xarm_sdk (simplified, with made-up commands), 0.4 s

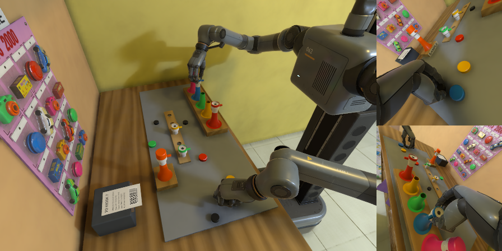R 518 -289 146, 0 3 -100, 71 71 3, 24, tips 17 27 123, 25 68 124, 6 68 124, -14 43 56. L 536 314 24, 1 0 -100, -86 50 -1, 17, tips 17 -31 123, 25 -64 125, 6 -64 125, -13 -40 66. Base. Camera 701 616 626, -10 -75 -65, -99 16 -3
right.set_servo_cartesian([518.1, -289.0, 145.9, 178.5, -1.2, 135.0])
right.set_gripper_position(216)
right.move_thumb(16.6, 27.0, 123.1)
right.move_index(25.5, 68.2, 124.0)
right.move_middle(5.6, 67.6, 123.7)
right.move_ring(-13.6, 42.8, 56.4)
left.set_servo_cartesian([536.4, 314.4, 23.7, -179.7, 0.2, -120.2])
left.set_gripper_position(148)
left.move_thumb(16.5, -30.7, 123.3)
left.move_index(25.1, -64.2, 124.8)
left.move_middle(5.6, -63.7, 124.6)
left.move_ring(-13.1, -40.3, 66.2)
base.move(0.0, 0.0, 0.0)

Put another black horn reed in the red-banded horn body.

right.set_servo_cartesian([519.5, -290.1, 132.6, 179.3, -2.0, 135.0])
right.set_gripper_position(86)
right.move_thumb(21.6, 66.2, 105.1)
right.move_index(23.6, 48.3, 117.4)
right.move_middle(5.6, 47.7, 115.3)
right.move_ring(-13.5, 42.9, 56.4)
left.set_servo_cartesian([539.1, 313.5, 20.2, -180.1, 0.1, -120.2])
left.set_gripper_position(9)
left.move_thumb(18.6, -44.3, 118.8)
left.move_index(24.0, -54.9, 122.7)
left.move_middle(5.6, -55.3, 121.3)
left.move_ring(-13.2, -40.3, 61.5)
base.move(0.1, 0.0, 0.0)
